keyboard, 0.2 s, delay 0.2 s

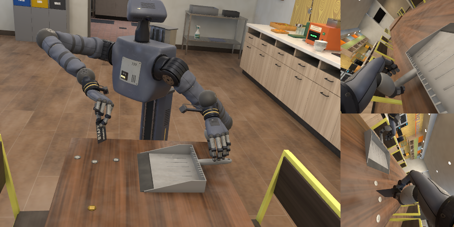R -199 545 1114, 0 80 -59, 82 -34 -45, 0, tips 16 39 124, 25 48 125, 7 50 125, -10 43 56, -22 42 51. L 224 589 1040, 19 95 -25, -9 27 96, 43, tips 15 -18 124, 21 -76 125, 4 -76 125, -12 -76 122, -27 -79 109. Camera 661, 4 39 92, 99 -11 0

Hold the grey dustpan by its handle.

L> f5
